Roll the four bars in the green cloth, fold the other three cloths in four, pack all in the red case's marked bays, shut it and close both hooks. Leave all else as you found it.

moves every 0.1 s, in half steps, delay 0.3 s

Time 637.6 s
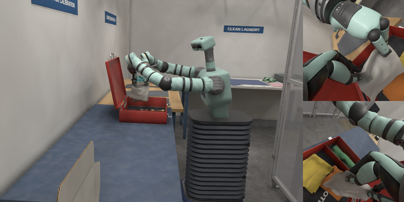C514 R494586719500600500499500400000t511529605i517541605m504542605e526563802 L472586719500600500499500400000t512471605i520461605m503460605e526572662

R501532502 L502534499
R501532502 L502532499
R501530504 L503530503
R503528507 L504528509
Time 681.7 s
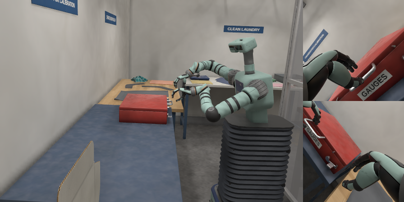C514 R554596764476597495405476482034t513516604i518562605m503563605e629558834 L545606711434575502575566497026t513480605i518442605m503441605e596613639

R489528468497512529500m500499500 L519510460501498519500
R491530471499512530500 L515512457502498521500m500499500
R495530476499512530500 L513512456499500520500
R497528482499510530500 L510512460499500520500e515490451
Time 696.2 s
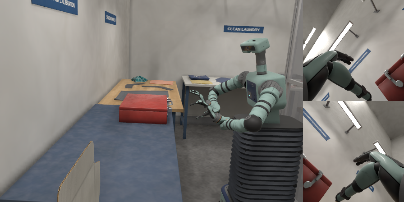C514 R577614750401511511489401501081t512490603i518589604m504589606e636612815 L575614665401510497510599500081t512510603i518411604m503411605e639611597

done
